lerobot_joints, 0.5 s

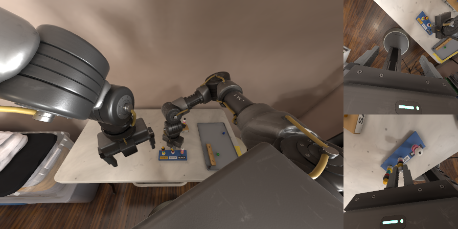R joints 79 30 -110 113 -70 -19 49, 414 -203 126, 0 0 -100, -84 -55 0, 14. L joints 144 -6 -114 126 -35 27 -136, 317 -10 430, 0 0 -100, 0 -100 0, 110. Torso joints 824. Base. Camera 120 -38 780, 60 -32 -73, -47 -88 0
{"right_j1.pos": 78.9, "right_j2.pos": 29.6, "right_j3.pos": -109.9, "right_j4.pos": 113.5, "right_j5.pos": -70.2, "right_j6.pos": -18.9, "right_j7.pos": 49.2, "right_grip.pos": 13, "left_j1.pos": 143.7, "left_j2.pos": -6.4, "left_j3.pos": -114.1, "left_j4.pos": 125.9, "left_j5.pos": -34.6, "left_j6.pos": 27.4, "left_j7.pos": -135.5, "left_grip.pos": 100, "t1.pos": 824.1, "forward.pos": 0.0, "left.pos": 0.0, "turn_left.pos": 0.0}

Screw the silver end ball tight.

{"right_j1.pos": 78.0, "right_j2.pos": 29.9, "right_j3.pos": -108.5, "right_j4.pos": 113.3, "right_j5.pos": -71.3, "right_j6.pos": -19.2, "right_j7.pos": 111.8, "right_grip.pos": 0, "left_j1.pos": 143.7, "left_j2.pos": -6.5, "left_j3.pos": -114.1, "left_j4.pos": 125.8, "left_j5.pos": -34.6, "left_j6.pos": 27.4, "left_j7.pos": -135.5, "left_grip.pos": 100, "t1.pos": 824.1, "forward.pos": 0.0, "left.pos": 0.0, "turn_left.pos": 0.0}
